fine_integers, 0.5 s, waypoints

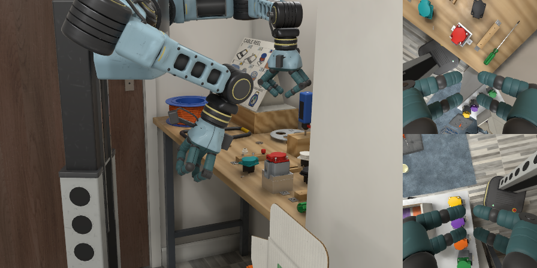R 202 -375 195, -43 -10 -90, -23 97 0, 9, tips 19 -13 109, 19 12 109, -19 13 109, -19 -13 109. L 439 -13 292, 1 3 -100, 89 -46 0, 19, tips 19 17 109, 19 -17 109, -19 -18 109, -19 17 109. Base. Camera 293 -1351 575, -6 96 -28, 100 6 -1
20226,-37477,19544,3104,-26717,728,862,1858,-1269,10857,1857,1213,10922,-1857,1251,10879,-1857,-1265,10899,43855,-1333,29154,-26680,-16257,-372,1863,1857,1746,10906,1857,-1738,10881,-1857,-1764,10898,-1857,1742,10899,0,0,0

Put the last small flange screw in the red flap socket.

20232,-37448,19552,3106,-26718,725,865,1857,-1275,10852,1857,1256,10893,-1857,1260,10871,-1857,-1275,10891,39209,4983,29377,-24678,-14026,-6236,696,1857,1120,10905,1857,-1145,10878,-1857,-1156,10895,-1857,1151,10896,-2,13,2
